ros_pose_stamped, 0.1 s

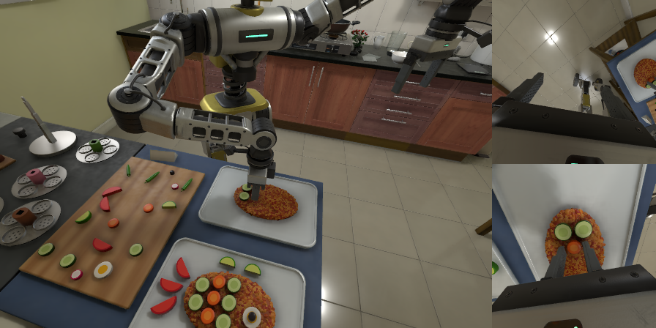R 413 -127 849, 0 0 -100, -84 55 0, 32. L 439 322 1122, 0 0 -100, 0 -100 0, 110. Base. Camera 776 -356 1357, -65 34 -68, 42 90 5
right_pose: {position: {x: 0.4130, y: -0.1271, z: 0.8489}, orientation: {x: -0.476, y: 0.879, z: 0.001, w: 0.000}}
right_gripper: {position: 0.0324}
left_pose: {position: {x: 0.4393, y: 0.3216, z: 1.1221}, orientation: {x: -1.000, y: 0.000, z: 0.000, w: 0.000}}
left_gripper: {position: 0.1100}
base: {forward: 0.0000, left: 0.0000, turn_left: 0.000}

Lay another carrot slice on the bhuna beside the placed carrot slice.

right_pose: {position: {x: 0.4089, y: -0.1423, z: 0.8695}, orientation: {x: -0.511, y: 0.859, z: 0.001, w: 0.000}}
left_pose: {position: {x: 0.4392, y: 0.3216, z: 1.1222}, orientation: {x: -1.000, y: 0.000, z: 0.000, w: 0.000}}
base: {forward: -0.0001, left: 0.0000, turn_left: 0.000}
